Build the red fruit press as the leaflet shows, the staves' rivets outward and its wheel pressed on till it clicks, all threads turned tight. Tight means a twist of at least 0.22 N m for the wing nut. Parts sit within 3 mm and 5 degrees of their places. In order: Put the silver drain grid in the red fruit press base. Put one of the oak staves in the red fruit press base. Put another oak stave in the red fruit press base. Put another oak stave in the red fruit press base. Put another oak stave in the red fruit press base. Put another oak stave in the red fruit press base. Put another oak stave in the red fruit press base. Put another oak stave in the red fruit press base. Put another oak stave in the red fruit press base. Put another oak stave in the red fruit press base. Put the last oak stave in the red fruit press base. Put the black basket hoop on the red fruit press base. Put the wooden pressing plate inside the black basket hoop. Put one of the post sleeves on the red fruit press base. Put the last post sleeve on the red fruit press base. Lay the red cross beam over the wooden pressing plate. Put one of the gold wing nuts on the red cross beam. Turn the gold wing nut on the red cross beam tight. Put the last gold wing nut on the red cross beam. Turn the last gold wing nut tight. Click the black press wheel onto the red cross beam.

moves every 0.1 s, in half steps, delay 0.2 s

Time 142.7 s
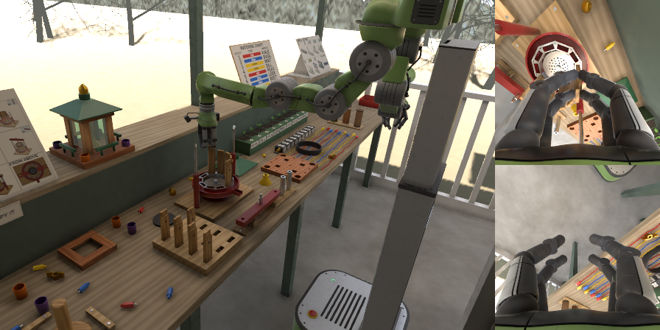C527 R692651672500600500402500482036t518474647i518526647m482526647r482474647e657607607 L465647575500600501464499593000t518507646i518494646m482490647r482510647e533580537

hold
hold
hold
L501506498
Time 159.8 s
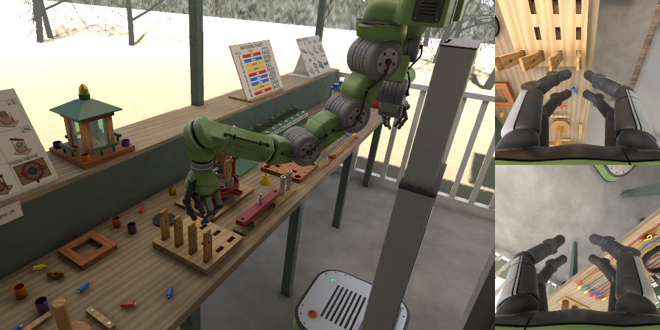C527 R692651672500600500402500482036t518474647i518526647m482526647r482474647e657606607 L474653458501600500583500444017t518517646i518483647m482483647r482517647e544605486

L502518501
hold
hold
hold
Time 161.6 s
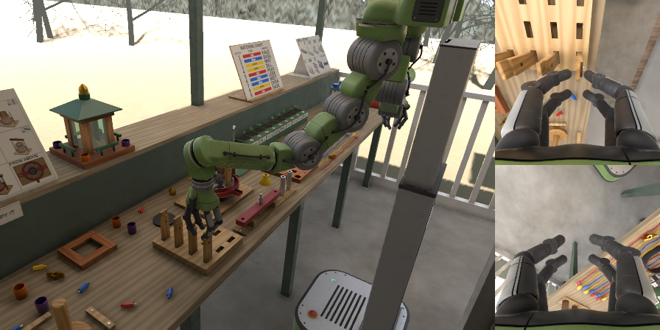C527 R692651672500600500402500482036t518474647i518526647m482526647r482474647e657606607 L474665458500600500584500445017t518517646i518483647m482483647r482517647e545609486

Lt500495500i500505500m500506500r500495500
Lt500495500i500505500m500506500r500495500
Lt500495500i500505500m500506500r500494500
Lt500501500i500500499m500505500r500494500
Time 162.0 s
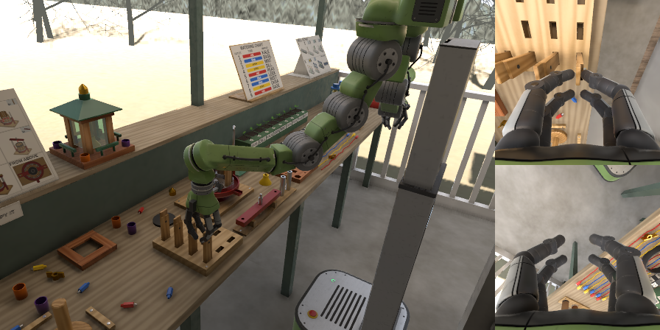C527 R692651672500600500402500482036t518474647i518526647m482526647r482474647e657606607 L474667458500600500584500445007t518511646i518488647m482489647r482512647e545609486

Lt500498499i500504499m500503499r500498499
Lt500494497i500509496m500507496r500494496
Lt500490496i500513495m500512494r500489494
L503496499t500490496i500514494m500513494r500487494
L503480499m500512494
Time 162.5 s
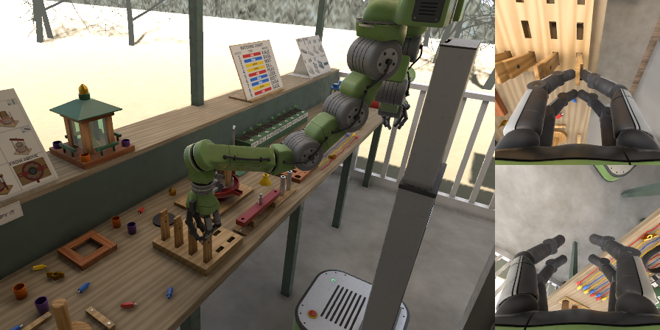C527 R692651672500600500402500482036t518474647i518526647m482526647r482474647e657606607 L474667458500600500584500445003t518509647i518490647m482495646r482507646e545609486

L501462498i500514494
L500434500500502500500
L500412504500504500500
L494396515500510500500
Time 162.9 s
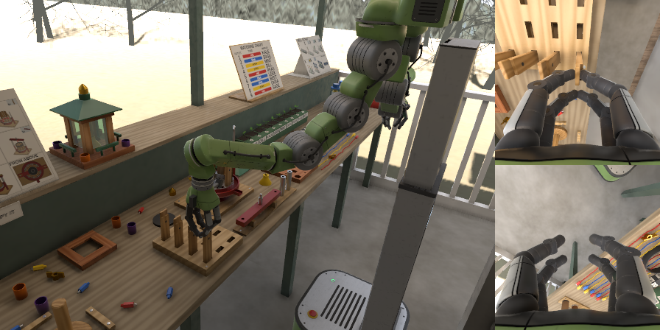C527 R692651672500600500402500482036t518474647i518526647m482526647r482474647e657606607 L474662458500600500584500445002t518509647i518490647m482495646r482507646e545609486

L490392528501520498500
L481396549501534498500
L473410567501546498500
L467430584501558498500
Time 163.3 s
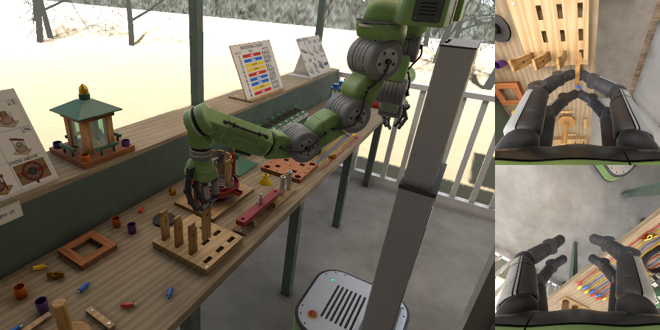C527 R692651672500600500402500482036t518474647i518526647m482526647r482474647e657606607 L472638464499600500575500434002t518509647i518491647m482495646r482507646e541600488

L464444594500566500500
L463452600500568500500
L462456602500570500500
L460456601500570500500
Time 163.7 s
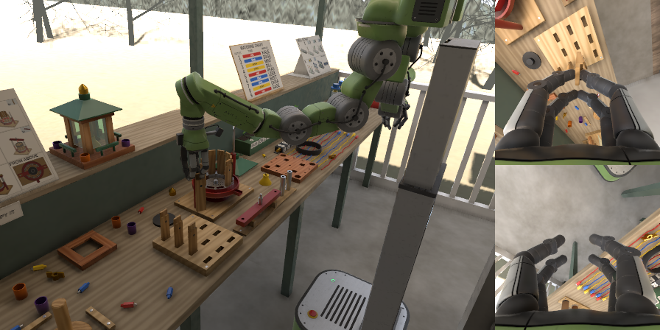C527 R692651672500600500402500482036t518474647i518526647m482526647r482474647e657606607 L465627480500600500544500410002t518509647i518491647m482495646r482507646e537592493

L460456601500570500500
L461456599502570501500
L463458600502570501500
L464462603502572501500
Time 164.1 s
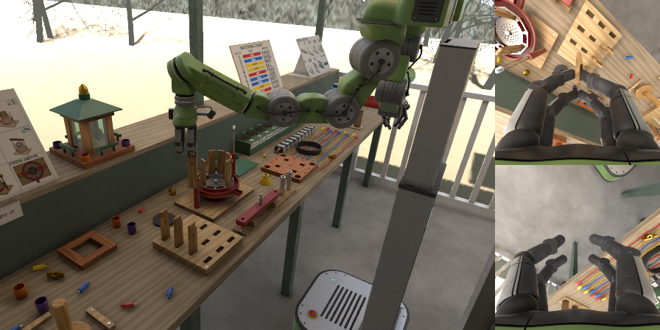C527 R692651672500600500402500482036t518474647i518526647m482526647r482474647e657606607 L456618502500600499494499400002t518509647i518491647m482495646r482507646e530582502

L469468606502572501500
L478482610502574501500
L488498612501574503500
L503518610501572503500
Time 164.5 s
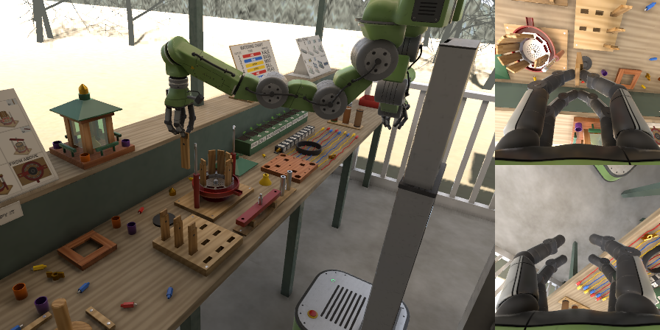C527 R692651672500600500402500482036t518474647i518526647m482526647r482474647e657606607 L449611524501600500445500417002t518509647i518491647m482495646r482507646e522571513

L514534607502568501500
L523548603502564501500
L526556595501560503500
L526572584501552503500
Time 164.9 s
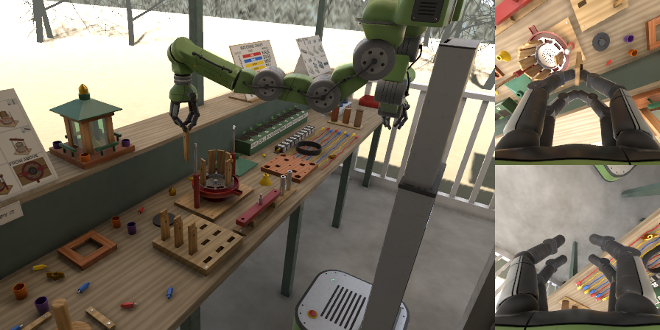C527 R692651672500600500402500482036t518474647i518526647m482526647r482474647e657606607 L450617550501600500408500461002t518509647i518491647m482495646r482507646e522570527

L524582569502544501500
L517588545502530501500
L509584525502516501500
L505566507502506501500
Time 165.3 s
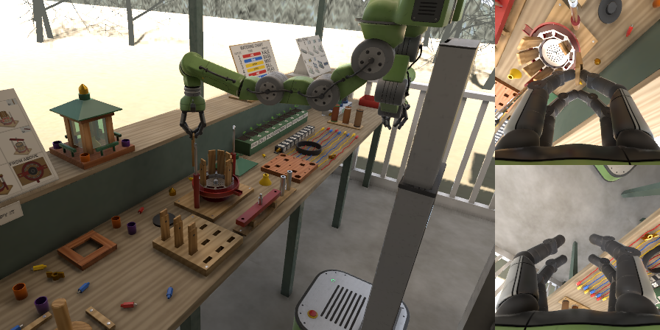C527 R693651672500600500402500482036t518474647i518526647m482526647r482474647e657606607 L454631565500600500400500490002t518509647i518491647m482495646r482507646e524575533

L503544499
L500522496
hold
hold
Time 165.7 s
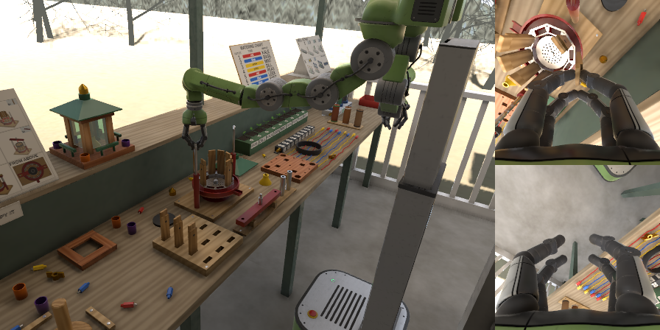C527 R692651672500600500402500482036t518474647i518526647m482526647r482474647e657606607 L455644567500600500400500495002t518509647i518491647m482495646r482507646e525581535

hold
hold
hold
L502498496
L503498495
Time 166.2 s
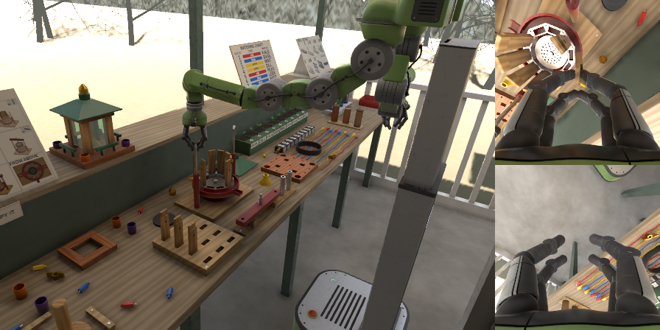C527 R692651672500600500402500482036t518474647i518526647m482526647r482474647e657606607 L455644567500600500400500495002t518509647i518491647m482495646r482507646e525581535

hold
hold
hold
L515500497
L527502496
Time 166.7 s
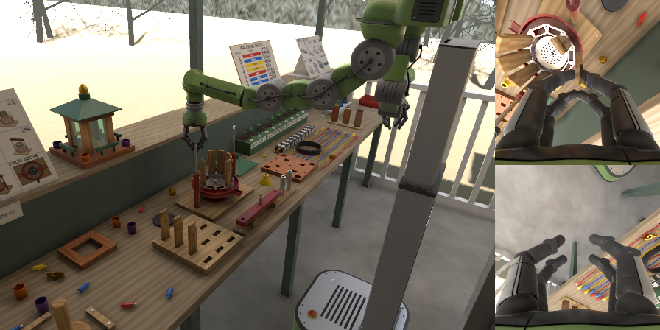C527 R692651672500600500402500482036t518474647i518526647m482526647r482474647e657606607 L455644566500600500400500495002t518509647i518491647m482495646r482507646e525581535

L530508498501502498500
L524508497
L513512498
L505514498
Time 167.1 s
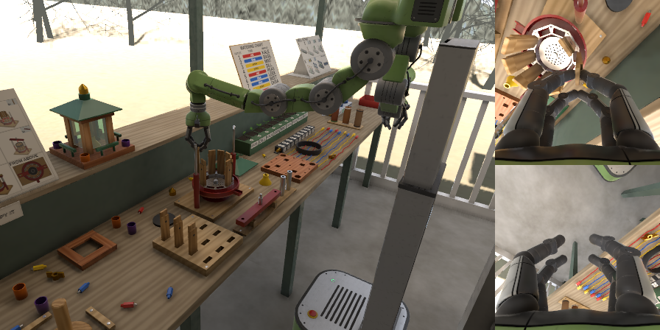C527 R693651672500600500402500482036t518474647i518526647m482526647r482474647e657606607 L459645566500600500400500496002t518509647i518491647m482495646r482507646e530586533

L501514498
L499512497
L500506496
L502502496
